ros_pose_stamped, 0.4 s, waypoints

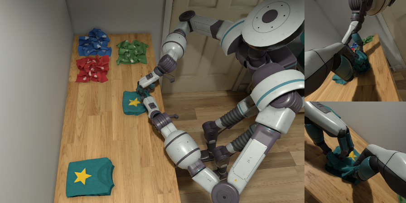R 591 -230 840, 13 -1 -99, 98 14 13, 0, tips 17 43 153, 29 61 153, 11 65 156. L 592 -133 834, 14 -48 -87, -23 83 -50, 13, tips 23 -44 150, 30 -75 152, 6 -81 153. Base. Camera 801 720 2019, -17 -59 -79, -98 20 5
right_pose: {position: {x: 0.5912, y: -0.2295, z: 0.8403}, orientation: {x: 0.654, y: 0.753, z: 0.040, w: 0.054}}
right_gripper: {position: 0.0000}
right_thumb: {thumb_x: 0.0171, thumb_y: 0.0433, thumb_z: 0.1532}
right_index: {index_x: 0.0287, index_y: 0.0613, index_z: 0.1528}
right_middle: {middle_x: 0.0108, middle_y: 0.0646, middle_z: 0.1562}
left_pose: {position: {x: 0.5925, y: -0.1330, z: 0.8338}, orientation: {x: -0.132, y: 0.957, z: -0.257, w: 0.037}}
left_gripper: {position: 0.0135}
left_thumb: {thumb_x: 0.0226, thumb_y: -0.0443, thumb_z: 0.1501}
left_index: {index_x: 0.0296, index_y: -0.0754, index_z: 0.1524}
left_middle: {middle_x: 0.0059, middle_y: -0.0811, middle_z: 0.1528}
base: {forward: 0.0000, left: 0.0000, turn_left: 0.000}

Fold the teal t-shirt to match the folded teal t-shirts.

right_pose: {position: {x: 0.5912, y: -0.2292, z: 0.8396}, orientation: {x: 0.652, y: 0.755, z: 0.041, w: 0.054}}
right_thumb: {thumb_x: 0.0258, thumb_y: 0.0800, thumb_z: 0.1380}
right_index: {index_x: 0.0285, index_y: 0.0443, index_z: 0.1446}
right_middle: {middle_x: 0.0073, middle_y: 0.0488, middle_z: 0.1481}
left_pose: {position: {x: 0.5936, y: -0.1373, z: 0.8298}, orientation: {x: -0.137, y: 0.957, z: -0.254, w: 0.038}}
left_gripper: {position: 0.0001}
left_thumb: {thumb_x: 0.0250, thumb_y: -0.0687, thumb_z: 0.1416}
left_index: {index_x: 0.0289, index_y: -0.0582, index_z: 0.1470}
left_middle: {middle_x: 0.0058, middle_y: -0.0684, middle_z: 0.1507}
base: {forward: 0.0006, left: 0.0000, turn_left: 0.000}
